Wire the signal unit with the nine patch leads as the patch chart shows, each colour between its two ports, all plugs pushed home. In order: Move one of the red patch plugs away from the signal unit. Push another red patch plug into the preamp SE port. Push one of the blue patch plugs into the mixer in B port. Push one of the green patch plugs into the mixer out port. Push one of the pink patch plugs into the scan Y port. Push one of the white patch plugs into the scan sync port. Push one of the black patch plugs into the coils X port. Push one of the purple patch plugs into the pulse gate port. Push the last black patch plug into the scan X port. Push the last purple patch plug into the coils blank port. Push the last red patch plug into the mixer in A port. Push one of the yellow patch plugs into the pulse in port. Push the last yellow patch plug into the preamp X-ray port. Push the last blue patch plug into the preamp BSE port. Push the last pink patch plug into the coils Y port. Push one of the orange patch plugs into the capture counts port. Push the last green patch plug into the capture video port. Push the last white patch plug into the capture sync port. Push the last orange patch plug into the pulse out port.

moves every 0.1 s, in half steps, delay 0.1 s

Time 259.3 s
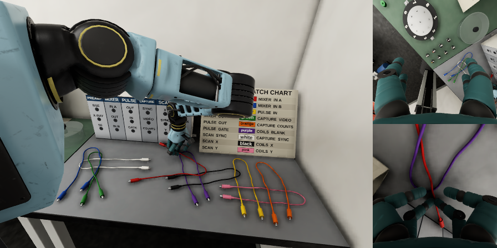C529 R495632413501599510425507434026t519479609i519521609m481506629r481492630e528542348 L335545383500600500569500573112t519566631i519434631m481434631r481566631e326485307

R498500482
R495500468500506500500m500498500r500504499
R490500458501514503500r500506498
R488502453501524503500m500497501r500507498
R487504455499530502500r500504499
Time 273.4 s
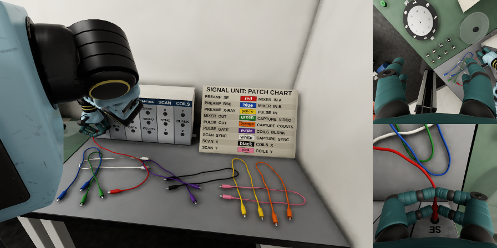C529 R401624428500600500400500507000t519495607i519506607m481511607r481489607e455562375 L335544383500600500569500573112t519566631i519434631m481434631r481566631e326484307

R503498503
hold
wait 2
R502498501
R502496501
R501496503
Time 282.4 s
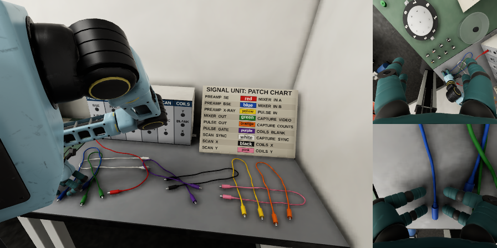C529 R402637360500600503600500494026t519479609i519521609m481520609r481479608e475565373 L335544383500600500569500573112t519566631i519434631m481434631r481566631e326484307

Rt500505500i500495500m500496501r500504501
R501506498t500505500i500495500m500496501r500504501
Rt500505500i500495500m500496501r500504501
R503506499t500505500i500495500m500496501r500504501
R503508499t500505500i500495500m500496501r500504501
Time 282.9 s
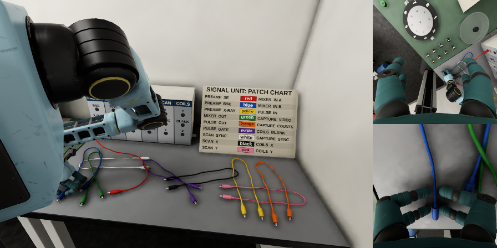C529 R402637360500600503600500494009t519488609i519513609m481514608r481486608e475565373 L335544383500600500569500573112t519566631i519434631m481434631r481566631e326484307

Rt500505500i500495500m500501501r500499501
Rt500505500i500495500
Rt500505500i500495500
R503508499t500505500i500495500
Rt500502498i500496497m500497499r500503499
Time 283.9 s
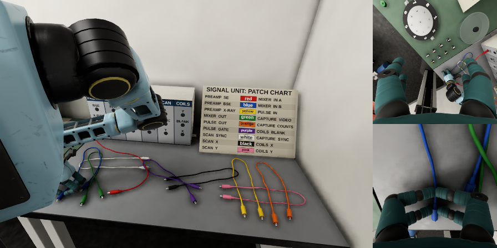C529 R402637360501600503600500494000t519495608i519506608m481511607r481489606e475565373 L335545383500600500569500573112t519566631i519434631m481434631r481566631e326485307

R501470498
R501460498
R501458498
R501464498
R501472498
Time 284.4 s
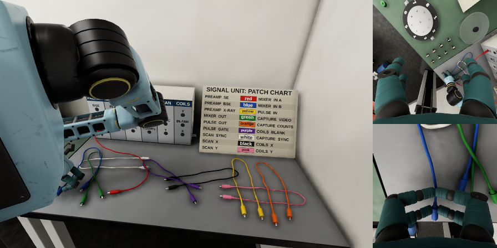C529 R402631360500600504600500494000t519495608i519506608m481511607r481489607e475564374 L335544383500600500569500573112t519566631i519434631m481434631r481566631e326484307

hold
R501492498
hold
hold
hold
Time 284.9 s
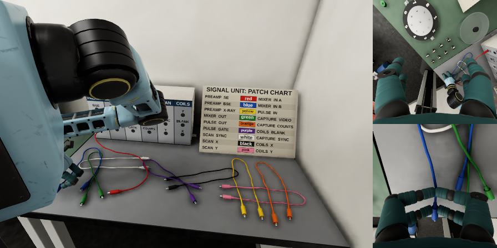C529 R402628360501600504600500494000t519495608i519506608m481511607r481489607e476563375 L335544383500600500569500573112t519566631i519434631m481434631r481566631e326484307

R501496498500508500500
R503492499500522500500
R506486502500548500500
R511482506500576500500
R513480511502598501500
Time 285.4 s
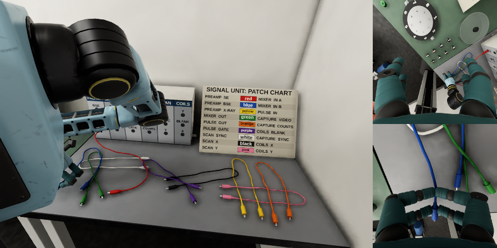C529 R403627361501600503598500478000t519495608i519506608m481511607r481489607e476563375 L335544383500600500569500573112t519566631i519434631m481434631r481566631e326484307

R515478516502608501500
R517480523502614501500
R521482529501616498500
R521484535500616500500e520516480
R521486540500614500500
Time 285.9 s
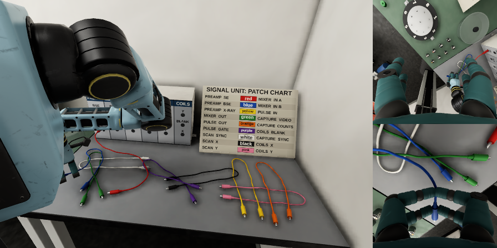C529 R406623366503600502547500412000t519495608i519506608m481511607r481489607e481566371 L335544383500600500569500573112t519566631i519434631m481434631r481566631e326484307

R523488547502614501500
R524488551503614499500
R524490556503614499500
R523492558502614501500
R522496561502614501500
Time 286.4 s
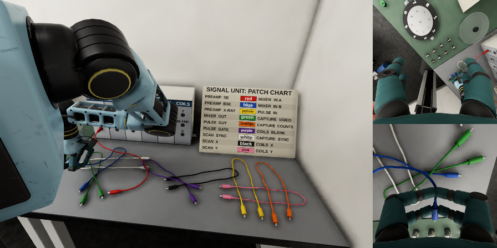C529 R411620377503600500468501405000t519495607i519506608m481511607r481489607e485569368 L335544383500600500569500573112t519566631i519434631m481434631r481566631e326484307

R521498565502614501500
R520498567502612501500
R519500569502612501500
R520502572502612501500
R519504575502610501500
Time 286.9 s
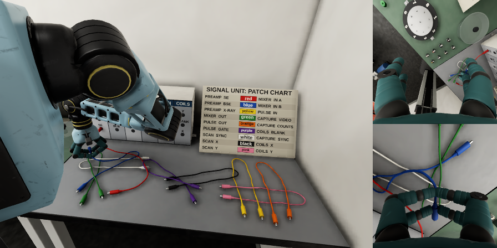C529 R414620389502600498413501451000t519496607i519506608m481511607r481489607e486570366 L335544383500600500569500573112t519566631i519434631m481434631r481566631e326484307

R519506588504596501500
R519508603504576501500
R518510613504546501500
R517512611504522501500
R512510594
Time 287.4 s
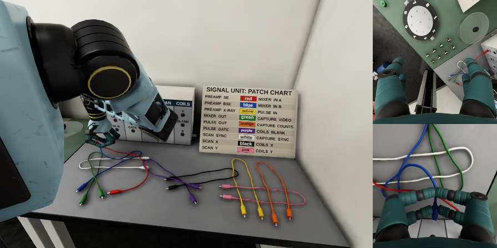C529 R418622409500600498400500506000t519495608i519506608m481511607r481489607e482570367 L335544383500600500569500573112t519566631i519434631m481434631r481566631e326484307

R508508571
R505504544
R502500524
hold
hold
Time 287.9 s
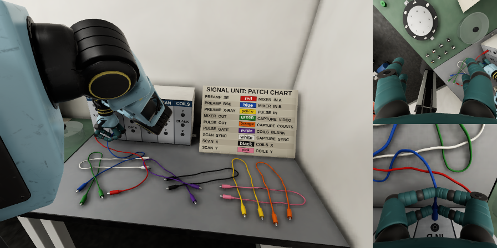C529 R420624422500600499400500507000t519495608i519506608m481511607r481489607e477567371 L335544383500600500569500573112t519566631i519434631m481434631r481566631e326484307

hold
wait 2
R501498503502502501500
R501498509
R502498511
R500496513
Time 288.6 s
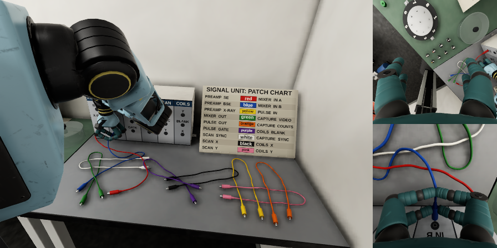C529 R420624423499600500400499508000t519495608i519506608m481511607r481489607e477567372 L335544383500600500569500573112t519566631i519434631m481434631r481566631e326484307

R501498509501500498500
R500498506
R500498504
hold
R501498503
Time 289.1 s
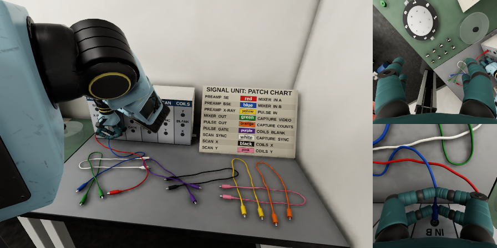C529 R420624425500600500400500508000t519495608i519506608m481511607r481489607e476566372 L335544383500600500569500573112t519566631i519434631m481434631r481566631e326484307

hold
R500498500
R500498500
R500498500
hold
R500498500
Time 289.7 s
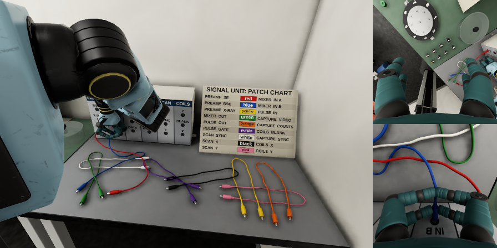C529 R420624426500600500400500508000t519495608i519506608m481511607r481489607e475566373 L335544383500600500569500573112t519566631i519434631m481434631r481566631e326484307

hold
R501498503
R501498503
R500498504
hold
hold
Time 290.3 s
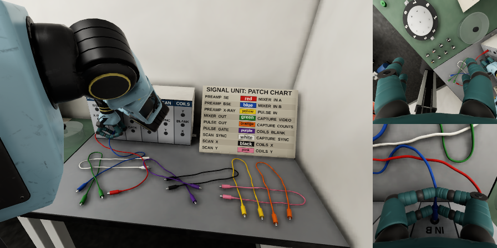C529 R420624426500600500400500508000t519495608i519506608m481511607r481489607e475566373 L335544383500600500569500573112t519566631i519434631m481434631r481566631e326484307

R501498503
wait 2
R501498503
R502500505
R501500509
R502498511
R503498516
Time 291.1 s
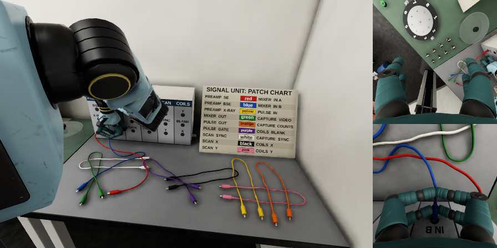C529 R420624427500600500400500508000t519495608i519506608m481511607r481489607e474565373 L335544383500600500569500573112t519566631i519434631m481434631r481566631e326484307

R504498518
R504498518
R504498518
hold
hold
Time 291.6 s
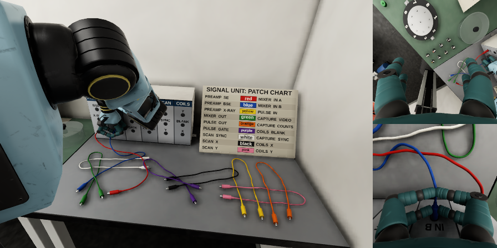C529 R420624428500600500400500508000t519495608i519506608m481511607r481489607e473565374 L335544383500600500569500573112t519566631i519434631m481434631r481566631e326485307

R502500507
R502500501
R501500496
R500500494
hold
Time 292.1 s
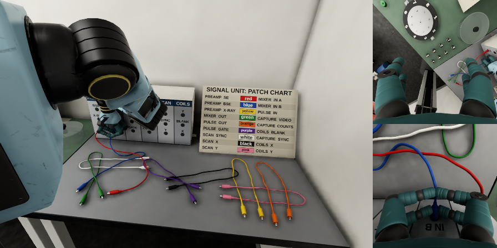C529 R420624428500600500400500508000t519495608i519506608m481511607r481489607e474565374 L335545383500600500569500573112t519566631i519434631m481434631r481566631e326485307

hold
R501498496
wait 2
R501498498t500508493i500487488m500487489r500513489
Rt500498498i500497496m500495496r500505496
Rt500488501i500510501m500506501r500494501
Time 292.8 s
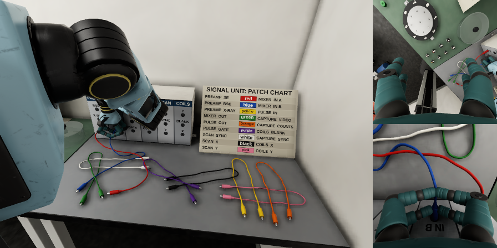C529 R420624428500600500400500508000t519495608i519506608m481511607r481489607e474565374 L335544383500600500568500573112t519566631i519434631m481434631r481566631e326484307

R500498500t500485502i500515502m500510502r500490502
Rt500486502i500516502m500510502r500490502
R501494498t500493501i500509501
R500484496t500498500i500503500m500503501r500498501
R501474492
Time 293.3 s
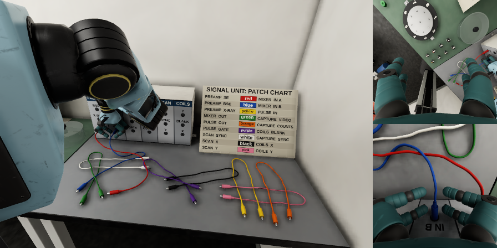C529 R420624428500600500400500508027t519478609i519521609m481521609r481479609e474565374 L335544383500600500569500573112t519566631i519434631m481434631r481566631e326484307

R500466487m500499500
R498462476501496503500m500499500
R497464450501476503500
R499472427502452501500
R500484419502422501500
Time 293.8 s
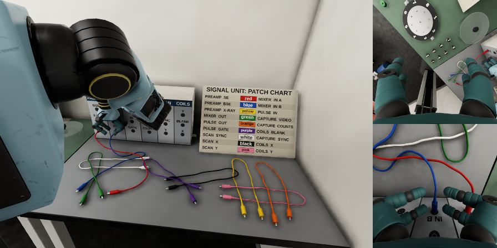C529 R420618425499600501400499505027t519479609i519521609m481521609r481479610e478565373 L335544383500600500569500573112t519566631i519434631m481434631r481566631e326484307

R502492426500400500500e540500489
R501498434501386498500
R502502437501382498500
R503504433501380498500
R505506429501382498500
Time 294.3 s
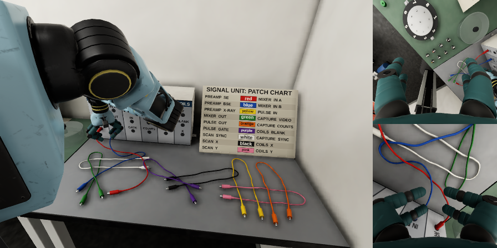C529 R420616410499600502424501435027t519479609i519521609m481521609r481479610e489564371 L335544383500600500569500573112t519566631i519434631m481434631r481566631e326484307

R508506426499382497500
R509508424501382498500
R509508422501384498500
R509510422501384498500
R510512421501384498500
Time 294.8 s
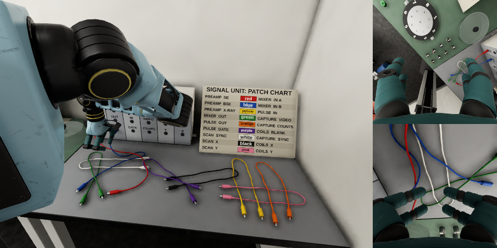C529 R421617395498600503498502400027t519479609i519521609m481521609r481479610e496560370 L335544383500600500569500573112t519566631i519434631m481434631r481566631e326484307

R512514421501384498500
R514514422501384498500
R514514422501384498500
R515516425501382498500
R514518426501382496500
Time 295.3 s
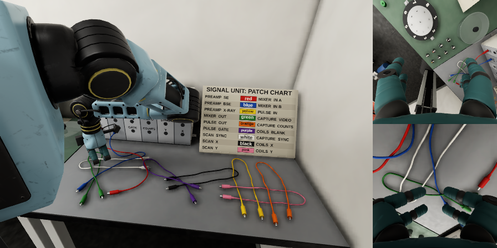C529 R424620381498600503566503425027t519479609i519521609m481521609r481479610e500558370 L335544383500600500569500573112t519566631i519434631m481434631r481566631e326484307

R514518433501382496500
R515520437501382496500
R514520445501384498500
R514522452501386498500
R511520464501396498500
